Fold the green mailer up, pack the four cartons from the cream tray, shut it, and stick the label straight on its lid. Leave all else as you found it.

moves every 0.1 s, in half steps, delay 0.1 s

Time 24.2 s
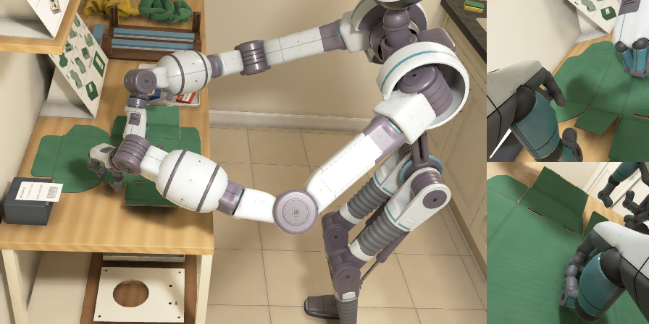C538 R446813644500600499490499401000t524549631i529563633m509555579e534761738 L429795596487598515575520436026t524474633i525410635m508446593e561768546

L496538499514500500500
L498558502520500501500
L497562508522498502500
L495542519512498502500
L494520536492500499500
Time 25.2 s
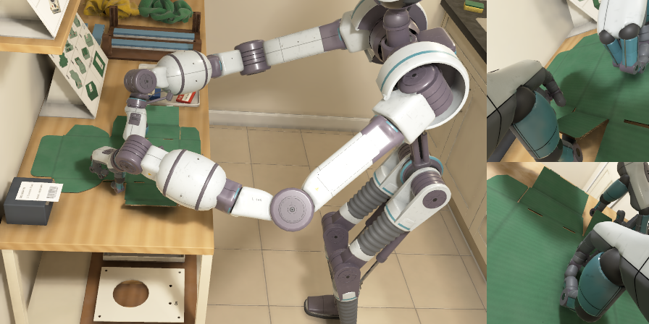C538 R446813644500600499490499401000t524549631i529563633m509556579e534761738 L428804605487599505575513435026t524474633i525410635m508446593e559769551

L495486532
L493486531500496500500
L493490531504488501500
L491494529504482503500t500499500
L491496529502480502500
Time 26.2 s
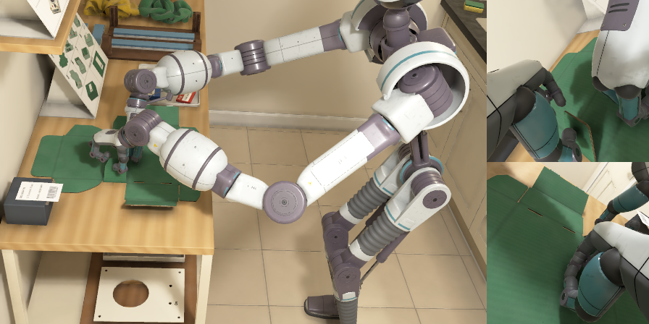C538 R446813644500600499490499401000t524549631i529563633m509556579e534761738 L426801620485599499588513455025t524473633i525410635m508446593e557772560

L494520523500482502500t501500500
L495524521500486502500
L495526519
L495528517
L496530514
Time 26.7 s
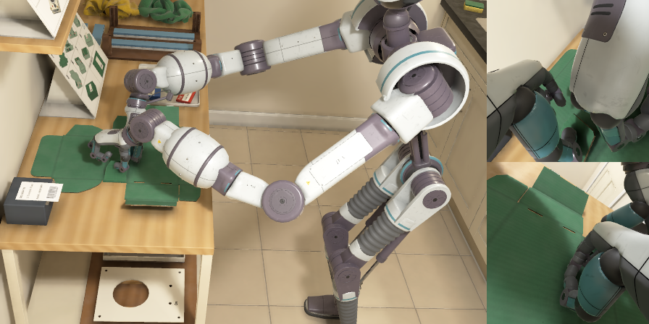C538 R446813644500600499490499401000t524549631i529563633m509556579e534761738 L425806625484599498592514464025t524473633i525410635m508446593e557776565

L498504498502506498500
L504456472507518495500
L514416450511524496500t500501501
L534412441511524496500e510464425
L558428444509516495500
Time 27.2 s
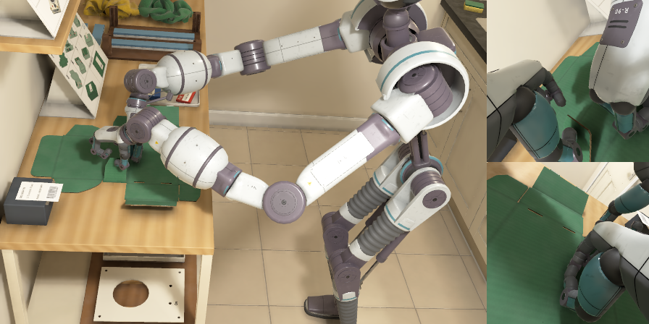C538 R446813644500600499490499401000t524549631i529563633m509556579e534761738 L429795619486599505587514452026t524474633i525410635m508446593e558771556

L575440449
L593460462502500498500
L605480478500494498500
L610496494501490496500
L613506504501488496500
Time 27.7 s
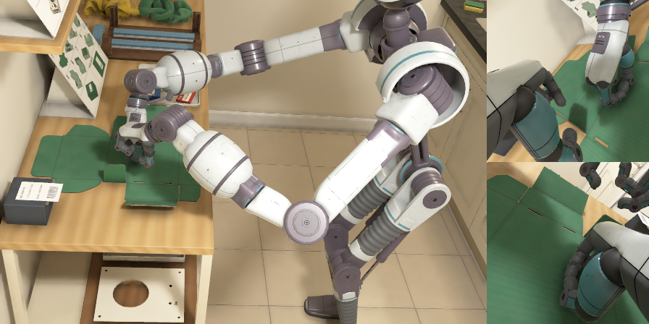C538 R446813644500600499490499401000t524549631i529563633m509556579e534761738 L452786612486599507587515454026t524474634i525410635m508446593e573774539

L614510506500488498500
L614510508498486498500
L609514518500486498500
L600522534500484498500
L584534556500482498500
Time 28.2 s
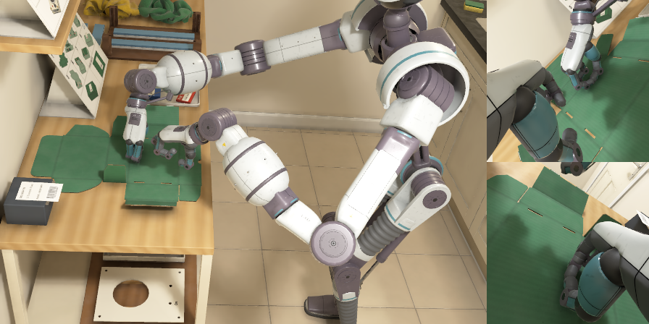C538 R446813644500600499490499401000t524549631i529563633m509556579e534761738 L480788615485599505592516465026t524474634i525410635m508446593e591782532

L564544577500478500500
L548552593500478502500
L541554598500478502500
L532542578500482502500
L516522541
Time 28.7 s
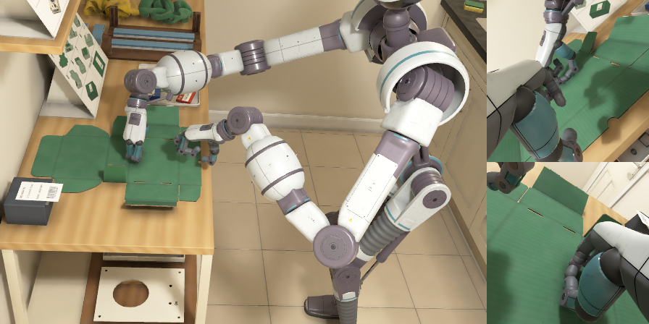C538 R446813644500600499490498401000t524549631i529563633m509556579e534761738 L493799636483599503597517483026t524474634i525410635m508446593e596797548

hold
hold
L498504498
hold
hold
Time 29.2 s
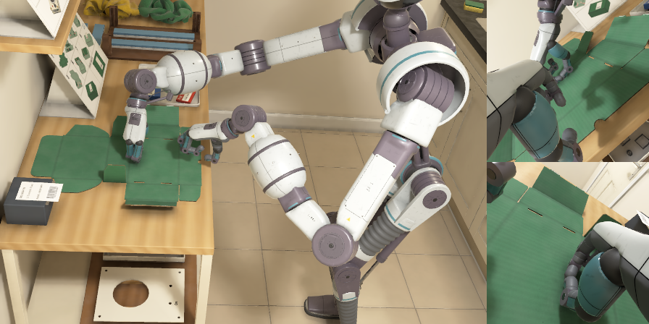C538 R446813644500600499490499401000t524549631i529563633m509556579e534761738 L494800637483598503597518483026t524474634i525410635m508446593e596798550

L498506500
hold
L498506500
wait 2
L496538499e513504494
L494566499e525510494
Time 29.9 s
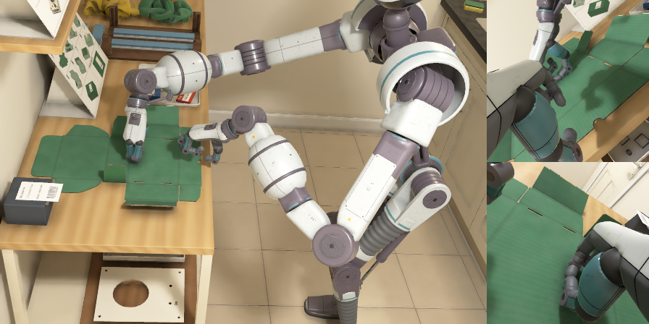C538 R446813644500600499490499401000t524549631i529563633m509556579e534761738 L494801637483598503597518483026t524474634i525410635m508446593e597798549

L496564499e527510496
L496532499
L498516500
L498514500
L498510500
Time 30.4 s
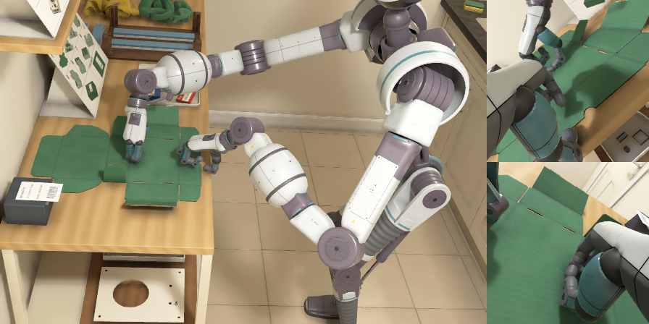C538 R446813644499600499490499401000t524549631i529563633m509556579e534760737 L494811637483598503597517483026t524474633i525410635m508446593e601799549

hold
hold
L488508500
L482506499
L480506499
L484506497
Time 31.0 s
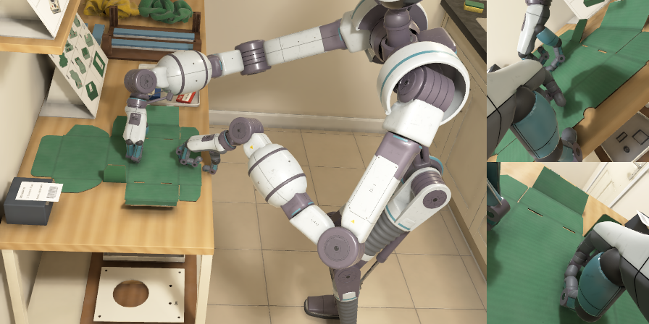C538 R446813644500600499490499401000t524549631i529563633m509556579e534760737 L492811637483599503597517483026t524474633i525410635m508446593e599799549

L486502498500500498500
L488496498501500492500t499499500
L486490500500500488500
L486486500501500484500t498497499
L484482497502500478500t498496498
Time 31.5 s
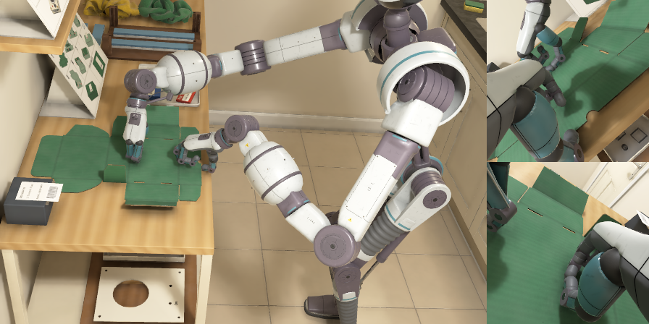C538 R446813644500600499490499401000t524549632i529563633m509556579e534761738 L491809637489599503598511483029t525477635i525410635m508446593e595798551

L482482497502500474500
L480480499503500472500t497495497
L478482498503500472500t497494497
L480484499503500470500t500499499
L480482499501500470500
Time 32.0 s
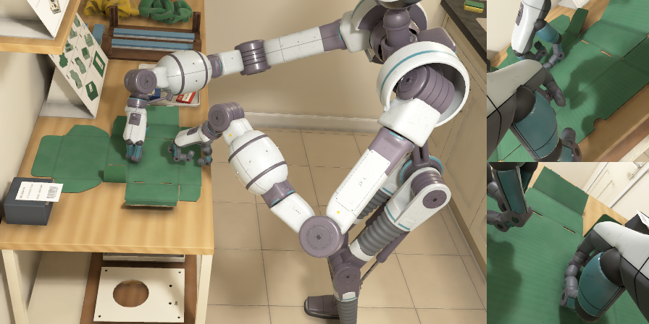C538 R446813644500600499490499401000t524549632i529563633m509556579e534760738 L489805637511599505598490483024t523472633i525410635m508446593e582793556

L476480498500500474500t501502501
L476480500501500482500
L474480498501500494500
L472480497499500504500
L470482497500500514500
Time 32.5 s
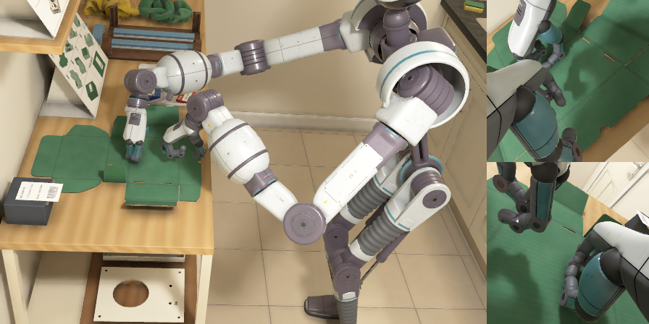C538 R446813644500600499490499401000t524549631i529563633m509556579e534760738 L484799637526596506595475483026t524474633i525410635m508446593e573789560

L476480498499500520500
L502472500498500526500
L530466503497500530500e534510465
L544486501499500534500
L544512501498500536500
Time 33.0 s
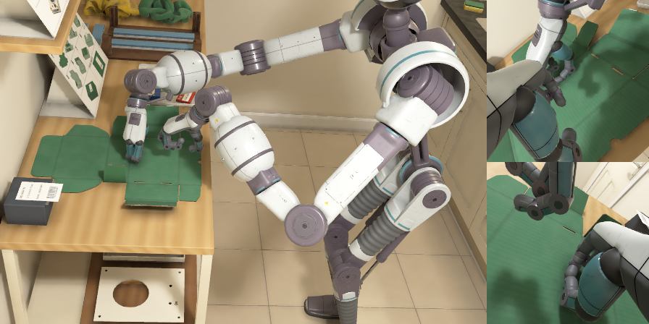C538 R446813644500600498490498401000t524549631i529563633m509556579e534761738 L484792637505600504599495484026t524474633i525410635m508446593e579790554

L540530502498500536500
L536530504497500534500
L524522504498500522500
hold
hold
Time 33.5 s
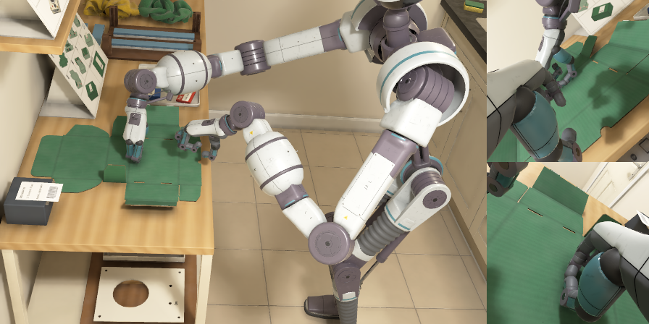C538 R446813644500600499490499401000t524549632i529563633m509556579e534761738 L492796637479598503596521484026t524474633i525410635m508446593e594796548

hold
hold
R503518505
R503506505
R503494505i503484490
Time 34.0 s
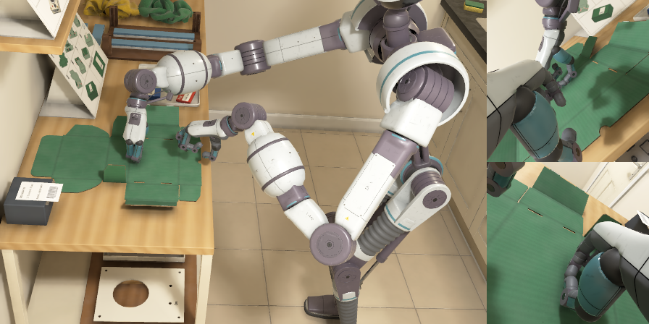C538 R446813644500600499490499401000t524550632i529563633m509556579e534761738 L492797637480598503597520484026t524474633i525410635m508446593e594796548

R503486505i503483490
R502492502t503519489
R502510500
R502526498t503519490i503485490
R500528498t503517491i503486491
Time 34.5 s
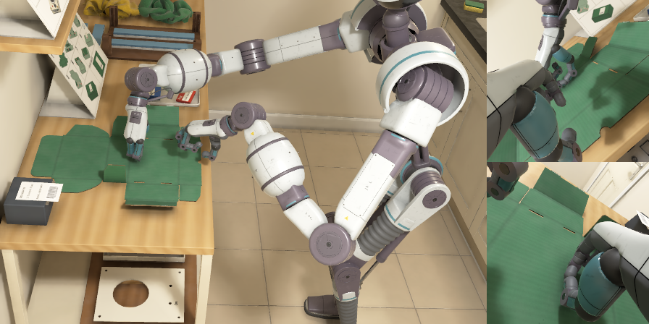C538 R447813644500600500490500401000t524549632i529563634m509556579e535761738 L492797637480598503596521484026t524474633i525410635m508446593e594796549

R500528500t503519490i503484490
R500536500t503520489i503484489e501506496
R500538500
L494504497500500500500
L494504497
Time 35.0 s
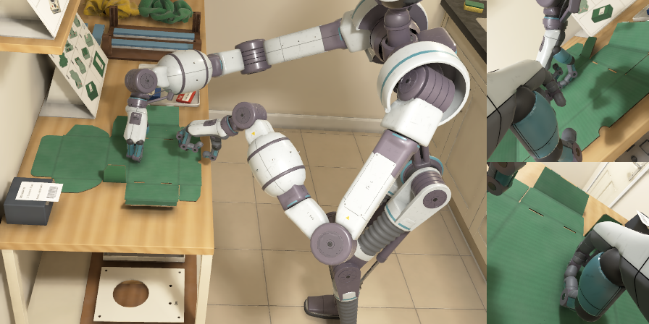C538 R447813644499600498490498401000t524549632i529563633m509556579e534760738 L492797637479598503596521484026t524474633i525410635m508446593e594796548

hold
hold
L504524501501500496500
L512548502501500492500
L508564501
L496562497e521508495
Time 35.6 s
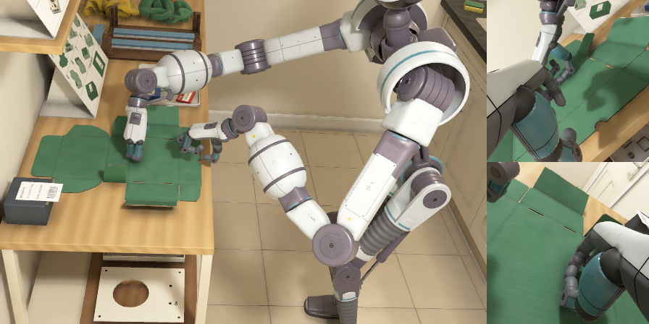C538 R447813644500600498490498401000t524549632i529563633m509556579e534760738 L494803638482598503597518484026t524474633i525410635m508446593e598798549

L490546498e513504496
L492528497
L496516499
L496514499
L496510499
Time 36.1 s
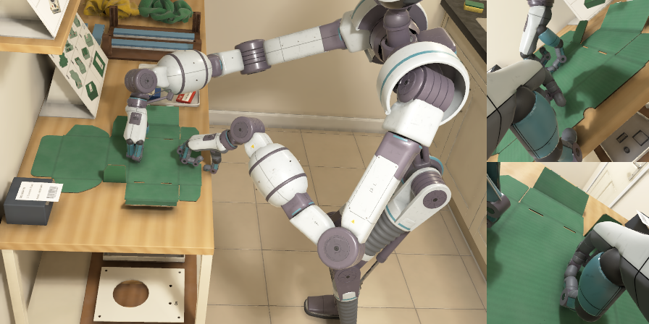C538 R447813644500600498490498401000t524549632i529563633m509556579e534760738 L494811638482598503597518484025t524474633i525410635m508446593e600799548

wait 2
Lt501501501
hold
L490508498
L484508497
L480508499t501501501
L480508499
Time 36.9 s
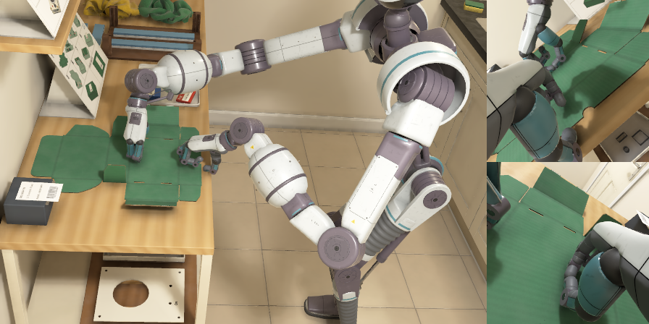C538 R447813644500600498490498401000t524549632i529563633m509556579e534760738 L493811637483598503597517484026t524474633i525410635m508446593e599799548

L484504497500500498500
L486500498499500494500
L486494498500500490500
L484488497500500486500t499498500
L484484497503500480500t499497499
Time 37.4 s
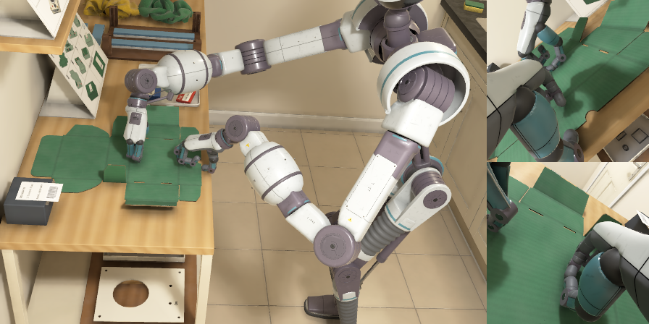C538 R447813644500600498490498401000t524549632i529563633m509556579e534760738 L492810637488599503598512483028t525476635i525410635m508446593e595798550

L482484497502500476500t498496498
L480482497502500474500
L478482498503500472500t498495497
L480484499503500470500t500500499
L478484496501500470500
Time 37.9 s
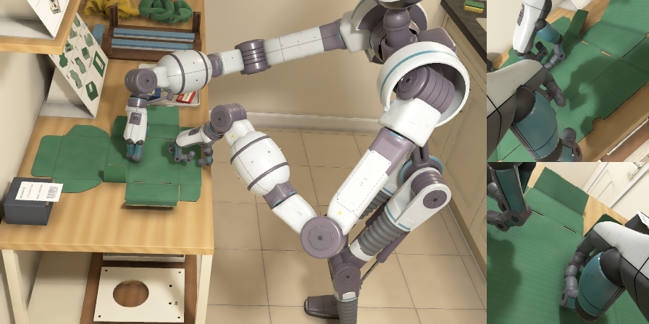C538 R447813644500600498490498401000t524549632i529563633m509556579e534760738 L489805637509599505598492484025t524473633i525410635m508446593e583793554

L476484496501500472500
L474482496502500478500t500501501
L474482498
L472480497500500498500
L470482497499500508500
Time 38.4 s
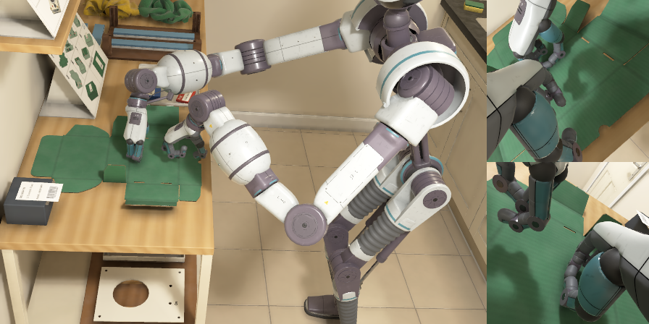C538 R447813644500600498490498401000t524549632i529563633m509556579e534760738 L485800637526596506595475483026t524474633i525410635m508446593e573788559

L468482497499500516500
L486480498498500522500
L516470501497500528500
L538476502497500534500e547514461
L542500503498500536500
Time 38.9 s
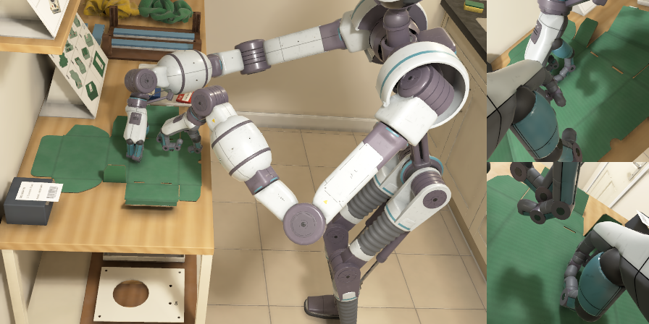C538 R447813644500600498490498401000t524549632i529563633m509556579e534760738 L483793637509600505598492484026t524474634i525410635m508446593e577789554

L540524500498500536500
L538534502498500536500
L530528501497500528500
L514516500500500514500
hold
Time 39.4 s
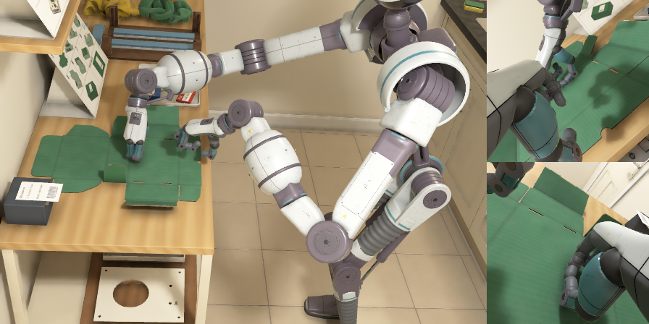C538 R447813644500600498490498401000t524549632i529563633m509556579e534760738 L492797637480598502597520484026t524474634i525410635m508446593e593795548

hold
hold
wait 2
L494504499
L492504499
hold
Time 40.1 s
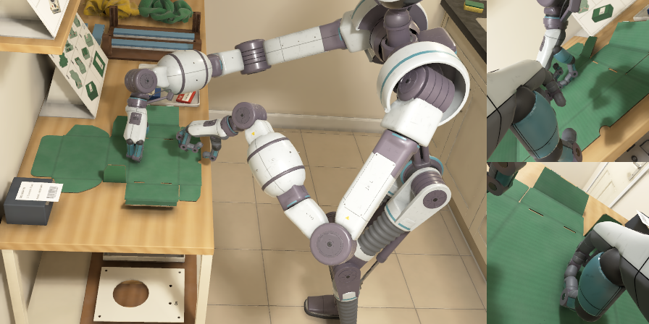C538 R447813644500600498490498401000t524549632i529563633m509556579e534760738 L492797637479598503596521484026t524474634i525410635m508446593e593795548

hold
hold
R500524500
R500510500
R500496500
R500486500
